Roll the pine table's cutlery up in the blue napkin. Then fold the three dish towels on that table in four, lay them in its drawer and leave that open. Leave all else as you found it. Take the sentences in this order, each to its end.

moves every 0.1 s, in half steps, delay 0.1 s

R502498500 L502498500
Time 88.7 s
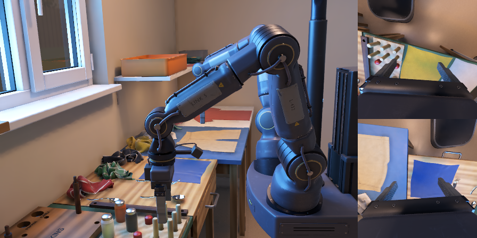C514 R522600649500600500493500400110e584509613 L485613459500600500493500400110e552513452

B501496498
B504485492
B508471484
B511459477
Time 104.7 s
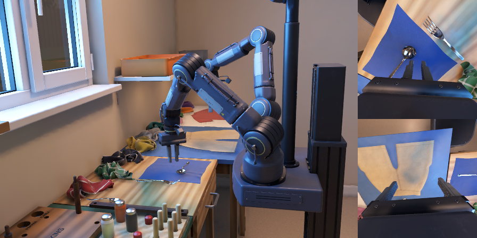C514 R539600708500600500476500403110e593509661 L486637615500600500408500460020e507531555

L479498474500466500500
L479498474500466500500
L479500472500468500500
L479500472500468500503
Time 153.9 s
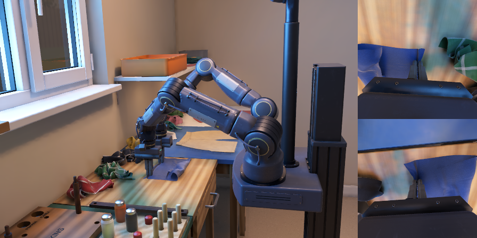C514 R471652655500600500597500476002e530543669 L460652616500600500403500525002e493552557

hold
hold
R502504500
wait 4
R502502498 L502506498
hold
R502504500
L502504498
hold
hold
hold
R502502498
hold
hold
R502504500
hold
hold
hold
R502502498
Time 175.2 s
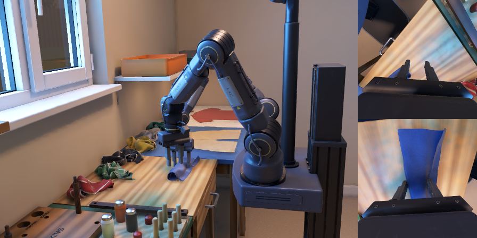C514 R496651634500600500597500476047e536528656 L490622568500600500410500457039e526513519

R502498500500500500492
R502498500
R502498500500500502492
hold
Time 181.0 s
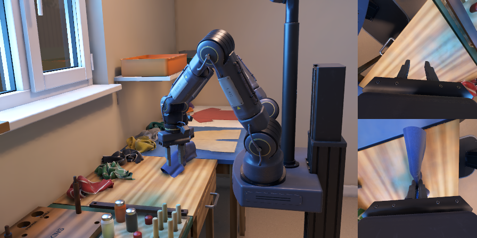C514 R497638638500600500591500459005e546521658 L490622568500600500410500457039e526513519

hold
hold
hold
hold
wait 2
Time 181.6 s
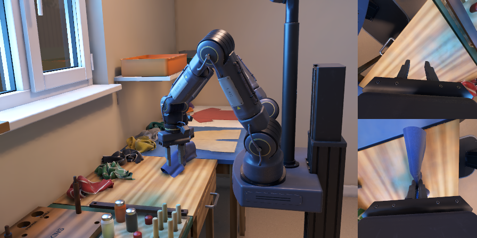C514 R497638638500600500591500459005e546521658 L490622568500600500410500457039e526513519

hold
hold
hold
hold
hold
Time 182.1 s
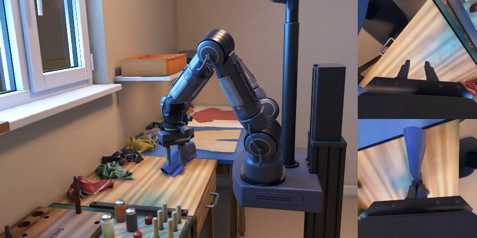C514 R497638638500600500591500459005e546521658 L490622568500600500410500457039e526513519

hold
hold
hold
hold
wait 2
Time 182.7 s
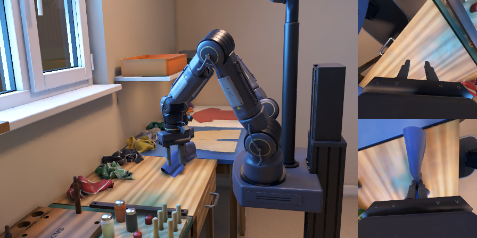C514 R497638638500600500591500459005e546521658 L490622568500600500410500457039e526513519

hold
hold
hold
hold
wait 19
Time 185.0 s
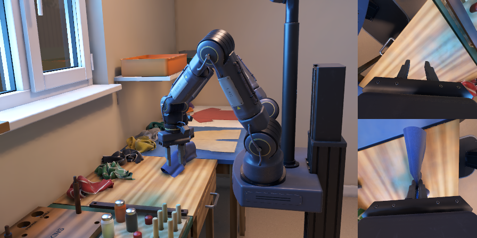C514 R497638638500600500591500459005e546521658 L490622568500600500410500457039e526513519

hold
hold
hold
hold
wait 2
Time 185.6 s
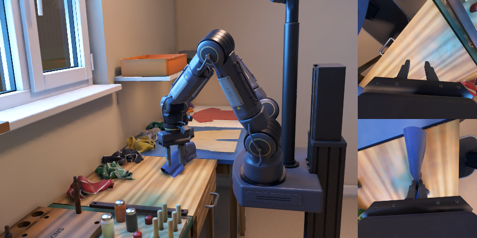C514 R497638638500600500591500459005e546521658 L490622568500600500410500457039e526513519

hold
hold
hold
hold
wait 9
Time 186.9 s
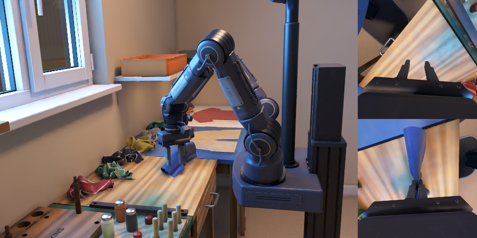C514 R497638638500600500591500459005e546521658 L490622568500600500410500457039e526513519

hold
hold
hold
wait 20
R502498500496504504500
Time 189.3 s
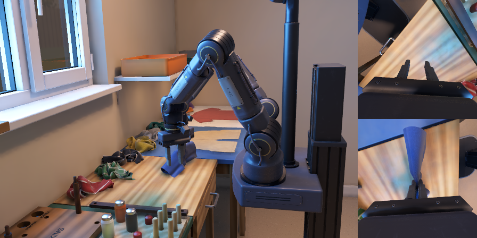C514 R497638638500600500591500459005e546521658 L490622568500600500410500457039e526513519

R504498502491506505500
R503496506485508508500
R503494506481512510500
R503494508481516510500
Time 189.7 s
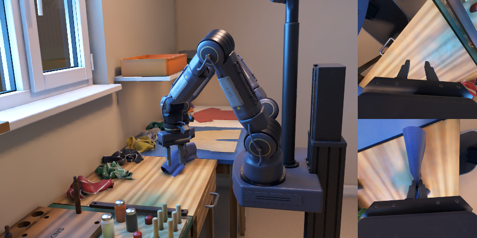C514 R497637639495600492589500454005e550521663 L490622568500600500410500457039e526513519

R503496508481518508500
R505496513485520508500
R504496515489522507500
R506496515495524506500
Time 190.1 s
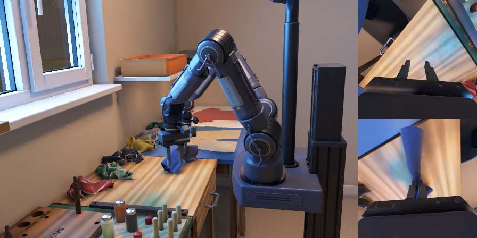C514 R498637642487597481581500442005e556521668 L490622568500600500410500457039e526513519

R506496517498526504500
R506494517498524504500
R506496521498524504500
R506496521498526504500
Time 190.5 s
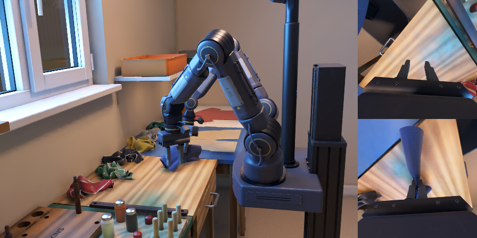C514 R499636646481596482569500428005e559519668 L490622568500600500410500457039e526513519

R506496521498526504500
R506498521498526504500
R506498519498526504500
R506496519498526504500
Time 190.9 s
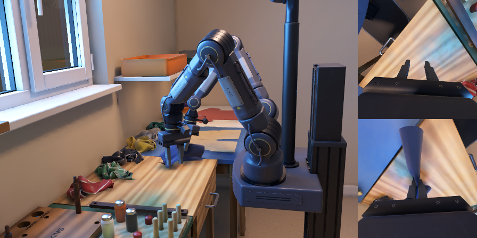C514 R500636650475596484554500416005e562518668 L490622568500600500410500457039e526513519

R506496519498526504500
R506498519496524502500
R506498519498524502500
R506498519500524502500
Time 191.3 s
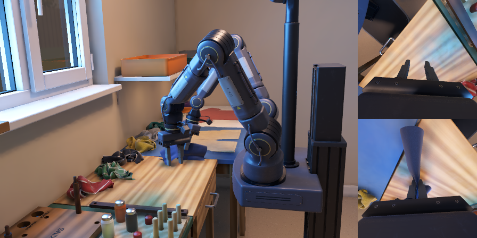C514 R501636655471595487537499407005e564516667 L490622568500600500410500457039e526513519

R506498517500524502500
R506498517500524502500
R506498517502524502500
R506498517502524502500
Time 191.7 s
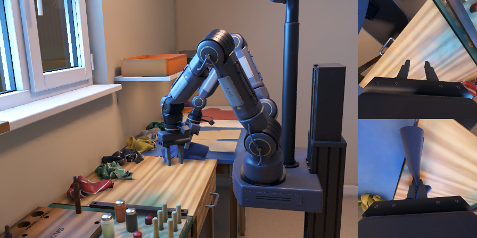C514 R502636659468594493519499402005e564515664 L490622568500600500410500457039e526513519

R504496515502522502500
R505498513502518500500
R503498508502514500500
hold
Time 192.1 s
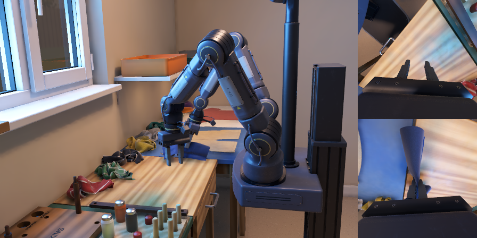C514 R502636662467594499504500400005e563514660 L490622568500600500410500457039e526513519

R502498500
hold
hold
hold
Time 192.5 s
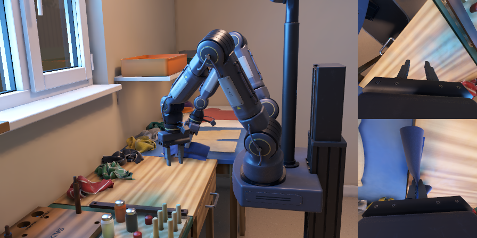C514 R503636662467594500502500400005e563513660 L490622568500600500410500457039e526513519

hold
hold
hold
hold
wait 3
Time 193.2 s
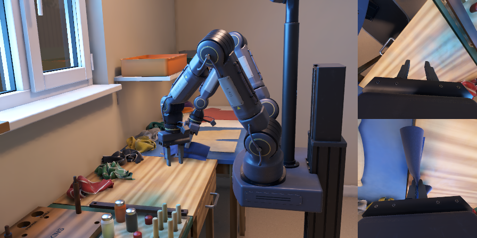C514 R503636662467594500502500400005e563513660 L490622568500600500410500457039e526513519

hold
hold
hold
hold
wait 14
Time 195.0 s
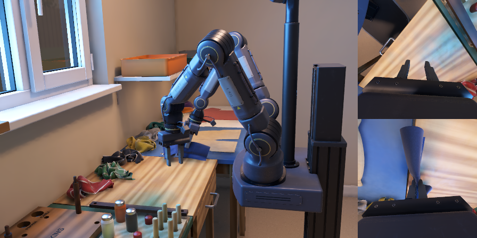C514 R503636662467594500502500400005e563513660 L490622568500600500410500457039e526513519

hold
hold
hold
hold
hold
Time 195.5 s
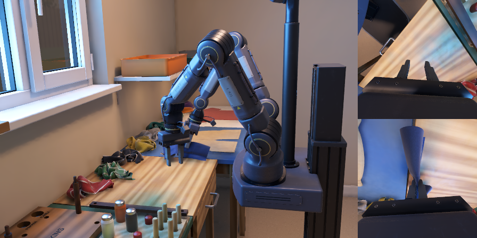C514 R503636662467594500502500400005e563513660 L490622568500600500410500457039e526513519

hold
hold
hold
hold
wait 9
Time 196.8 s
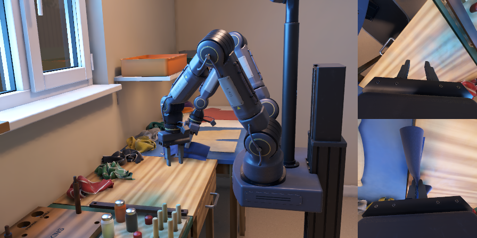C514 R503636662467594500502500400005e563513660 L490622568500600500410500457039e526513519

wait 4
R502502500500502498500
R502508500498506496500
R502516498499508492500
R502520500499510488500
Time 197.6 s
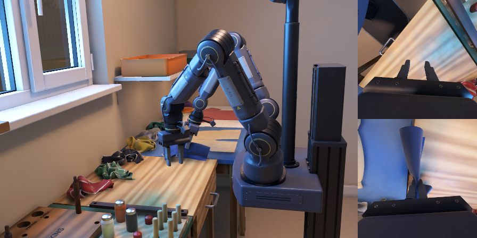C514 R503638662470595500498500400005e560514659 L490622568500600500410500457039e526513519

R502520500500510486500
R502520498502512484500
R500518496506510485500
R501516494509508487500
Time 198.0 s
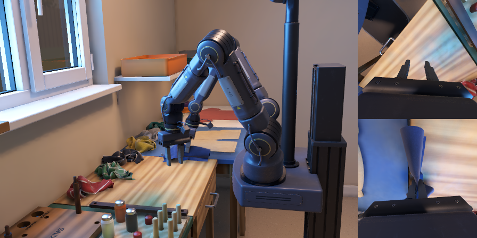C514 R503643662482598504491502400005e551517654 L490622568500600500410500457039e526513519

R499514492511508487500
R499512488511508487500
R499512488513508487500
R499512488513508487500
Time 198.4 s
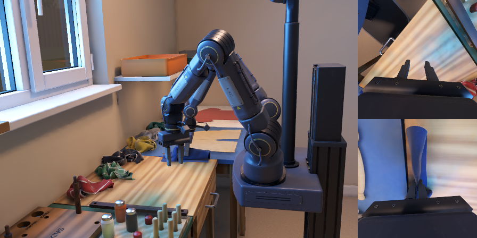C514 R502646660492599513485512402005e543519643 L490622568500600500410500457039e526513519

R498510486513508487500
R498510484513508487500
R498510484515506490500
R498508484515506490500
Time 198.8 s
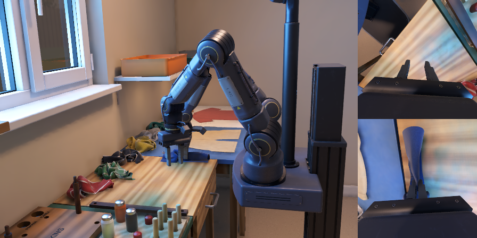C514 R501648657502597524481524405005e536523630 L490622568500600500410500457039e526513519

R498508486511506491500
R499506488509504495500
hold
R502504496
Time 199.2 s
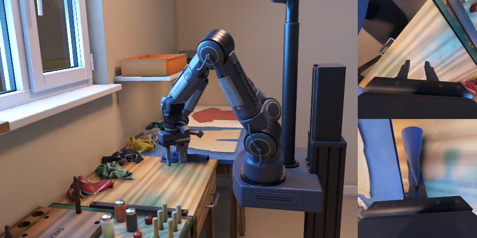C514 R501649654507595531480532407005e533525622 L490622568500600500410500457039e526513519

hold
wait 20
R502502500498500500527
R502500498494500499500
R502496496492500499500
